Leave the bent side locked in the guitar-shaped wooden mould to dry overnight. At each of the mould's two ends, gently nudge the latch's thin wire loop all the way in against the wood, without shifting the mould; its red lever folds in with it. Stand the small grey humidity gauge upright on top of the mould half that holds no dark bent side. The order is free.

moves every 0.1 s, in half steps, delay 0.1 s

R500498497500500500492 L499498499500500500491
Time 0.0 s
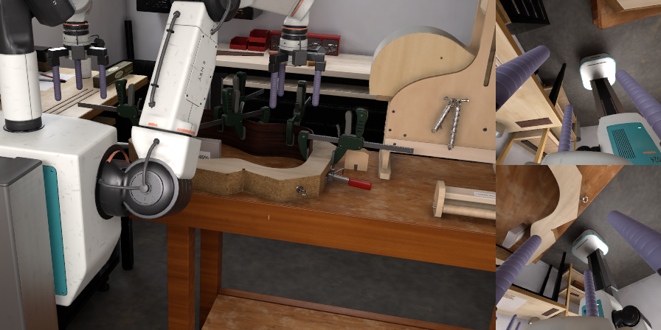C521 R530594616500600500597500477116e480517531 L392599633500600500597500477116e317526570

R504502499503502500500 L500502506500496497500
R513510505504504502478 L500510517502490496474
R524520508507504502500 L501522533503482492500
R534530512511506503480 L502530545503476486480
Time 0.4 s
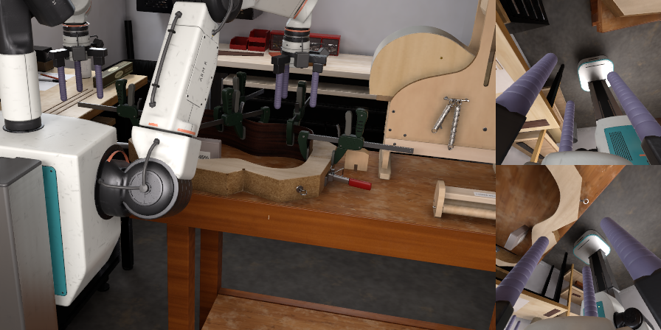C521 R532595617499600502597501475094e481517531 L392601636502600501598498482090e317527570

R542536515514510503500 L504534554503472483500
R549542520515512505475 L503536558505468482479e492526530
R555546520518514505500 L503538558505466482500e492528530
R556546521521514505475 L503536561506466483480e495526527
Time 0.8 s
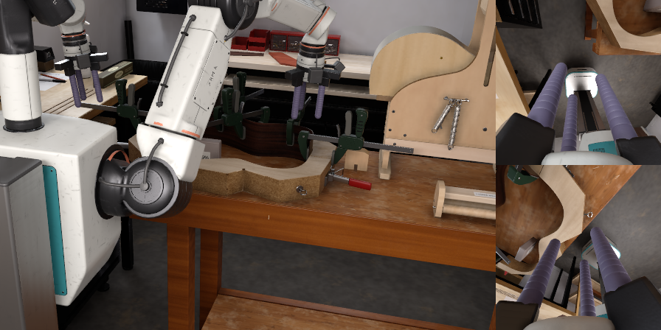C521 R544606622496599514594508467053e491521533 L393611650515599505598484508053e315533576

R558546520520512503500 L503534561508468482500
R558546520518512505473 L503534558506468480480
R557546523518514505500 L501536559505466482500
R557546523520514503500 L500536561505466482491
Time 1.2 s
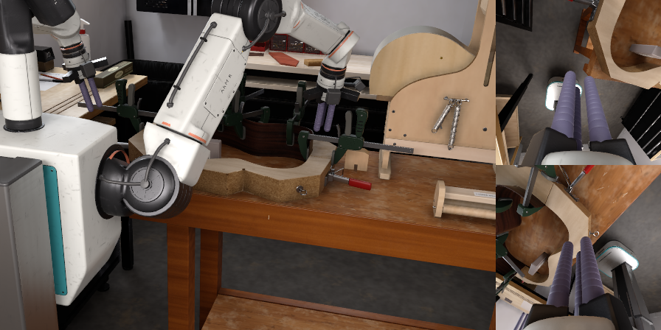C521 R555615626494596527591516461009e499525533 L394618662525596513592472528016e314536580

R557546523521514505500 L501534559506468480500
R556546521521514505500 L501534559508466482500e505526526
R555546520518514505500 L501534559506466483500
R556544521518514505500 L500536561505466482500
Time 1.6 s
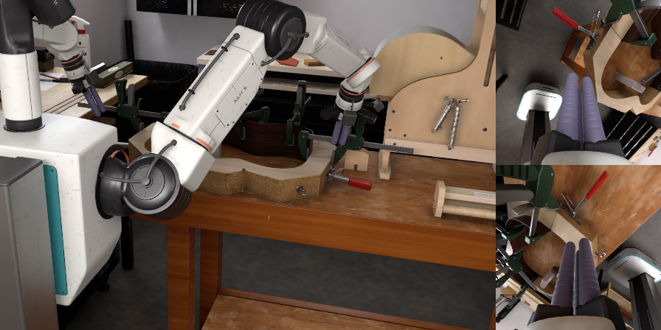C521 R568626631494591541585526454010e511532534 L394626676533592523577460549010e315540584

R553546527520512503500 L500536564506466480500
R547550529520512503500 L503538564506468480500
R539552532518514505500 L505542564506468483500
R529552536517512503500 L510548562505466482500
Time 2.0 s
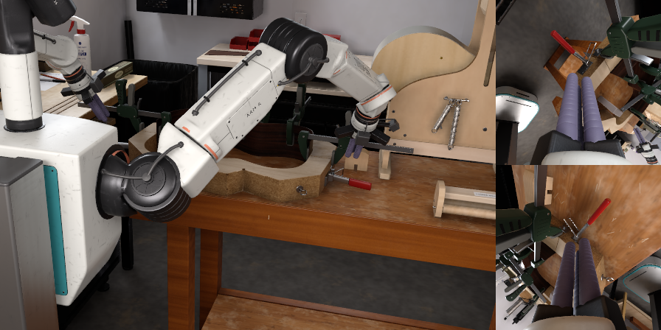C521 R580637637495585553579535450010e522543535 L395635690538586535557449565010e318545589

R518546536516510502500 L514550558505468482500
R506538533513508502500 L517552550506470483500
R499528525510506502500 L517544539505476487500e540532528
R498518518 L516532526503484492500
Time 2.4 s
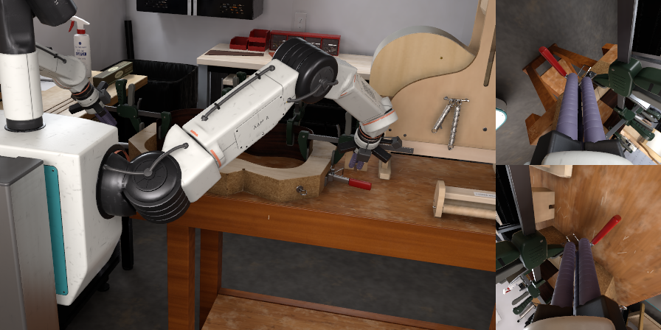C521 R584648645498579561575542449010e528553537 L398646703538580546534441574010e327551596

R496508510503502500500 L508518514503490494500
hold
R496496498 L497498497
hold
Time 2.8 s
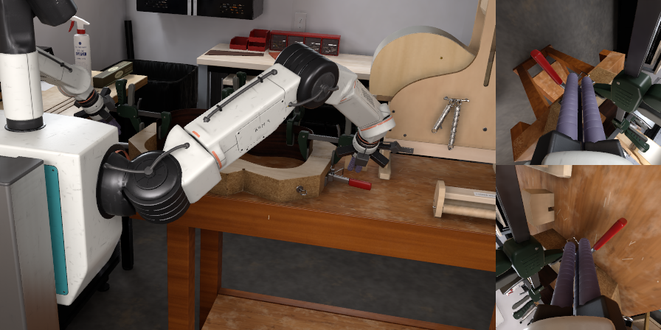C521 R584650647498578562574543448010e529556538 L400650706538578549527440575010e331554598

hold
hold
hold
R494494497 L497498497
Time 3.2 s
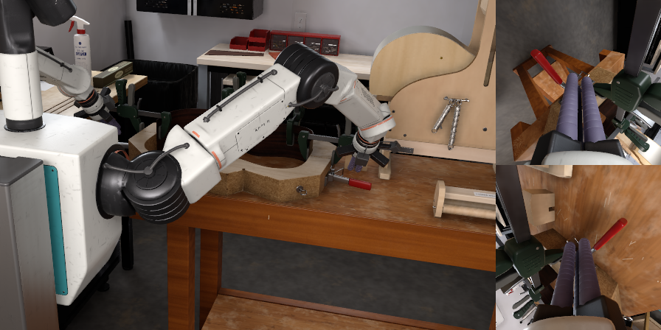C521 R584650647498578562574543448010e529556538 L400650706538578549527440575010e331554598

hold
R494494497
hold
hold
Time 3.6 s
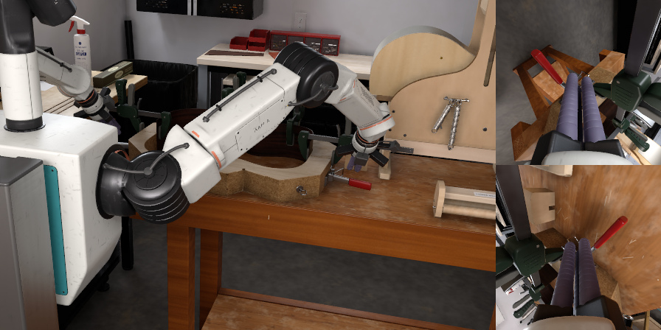C521 R584650647498578562574543448010e529556538 L400650706538578549527439575010e331554598

R497510508 L503510506
R498522518 L510522513
R497530525 L514532520
R498532527 L515534522
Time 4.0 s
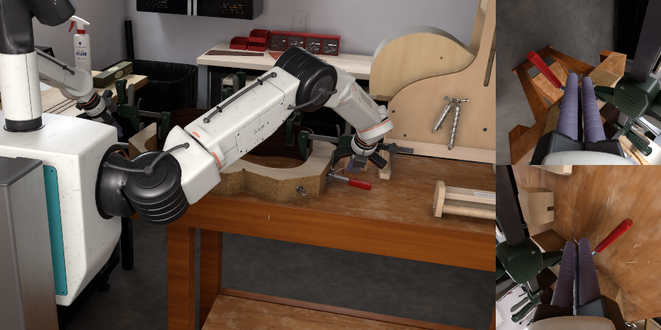C521 R584654651498578562574543448010e529560542 L402654709538578549527440575010e334558601

R497530525 L515530519
R492526521503500500500 L517526515503500500500
R487514515 L517516506
R483504508 L514504498
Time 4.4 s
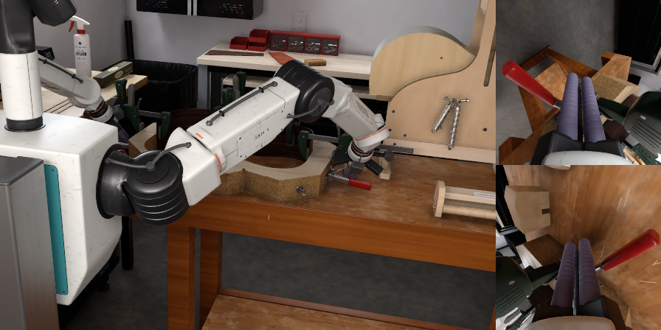C521 R583661656498578563574543449010e529566546 L406661712538578550528439575010e338564604

R479496504 L513498493
R480494502 L512498492
R479494504 L516498490
R479494504e487502518 L516496490
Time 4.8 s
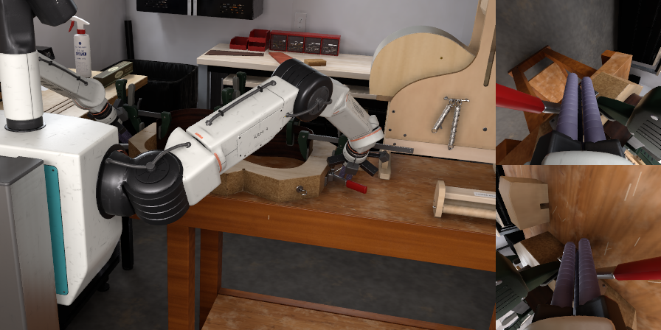C521 R580661657498578563574543448010e528565546 L409661712537578550527439574010e341564604

R482494501 L514496492
R484494501 L510496493
R486494502 L510496493
R486494502 L510496493
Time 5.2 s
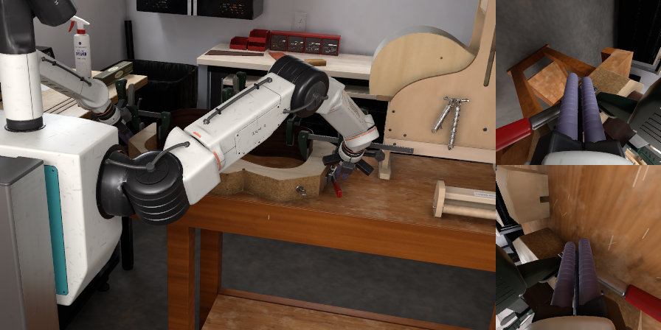C521 R577661658498578563574543449010e527564547 L412661711537578550527439574010e343563604

R490496498
hold
hold
R502486487 L487490495
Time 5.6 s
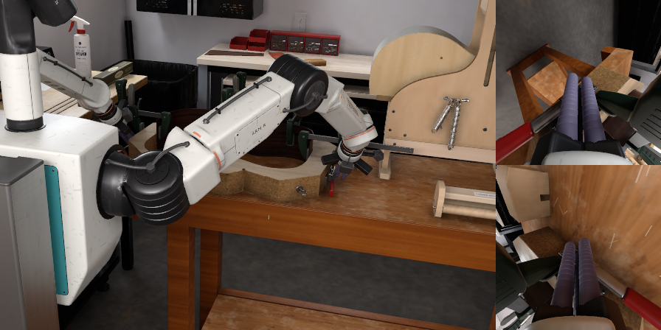C521 R577661658498578563574543448010e526563548 L413661711537578550527439574010e344563604

R513472473500496500500 L472480491499502499500
R517448454 L459460481
R506430442497498500500 L458444468
R482418443494494497500 L460432458e455452471
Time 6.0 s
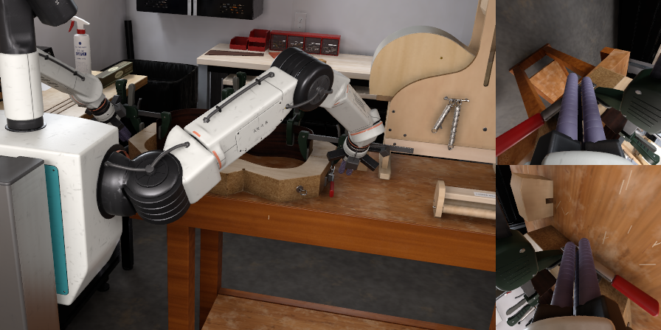C521 R579654652497578563575543449010e528559543 L407655708538578549527439575010e339559602

R454416455492488494506 L460428452
R428424477487480493500 L460430455
R411434496483476491500 L464434459499500499540
R404442503482474490500 L470442462499500499540
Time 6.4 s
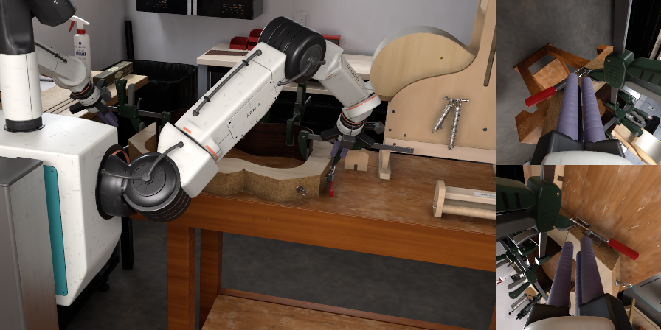C521 R568637644494582557582537456016e521543535 L399640698538578550527439574010e329546593

R399444505482472490512 L473448465499500501540
R397450507483472491500 L474450467499500501540
R395460512483472491510 L477450470500500500540
R395474517482472490500e431490541 L479460475500500500540
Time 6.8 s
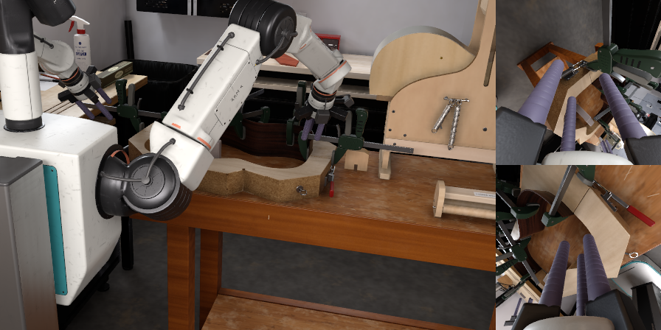C521 R547626646491589545592525469033e507532538 L393629691539578550527439574080e323537584

R392484523482472490511e431498546 L485472481500500500525
R390494527483474491500e438506545 L492486491
R393498527483474491511e442512544
R395498526483472491500e444516545
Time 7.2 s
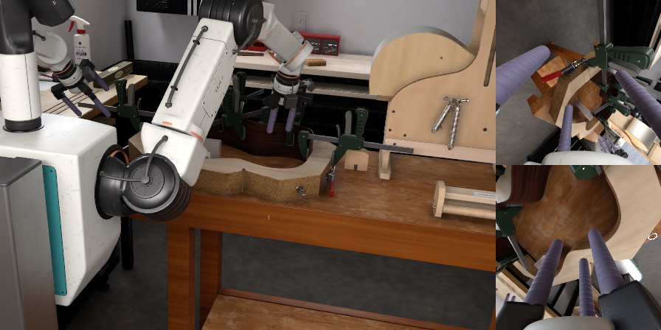C521 R523623651490595531598515486055e492530545 L391624688539578550527439574116e319533579

R395496526486472491510e444520545
R395496526486474491500
R396496524483474491511 L499498496
R395498526483474491500
